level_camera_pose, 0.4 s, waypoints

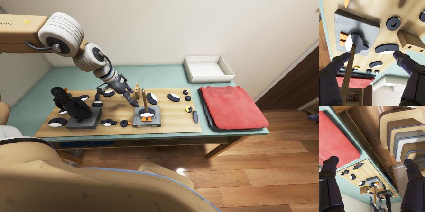R 400 254 93, -23 96 13, -50 0 -86, 126, tips 0 -74 146, 0 74 147. L -124 381 347, 36 92 16, -40 0 92, 83, tips 0 50 146, 0 -49 146. Base. Head 20 52. Camera 1295, 0 79 61, 100 0 0
R600564273477596513450500414126t500500500i500500500 L469595337536592516460500592083t500500500i500500500 B500500500 E500500

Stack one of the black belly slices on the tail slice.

L469579349519592534413500549083 E499500
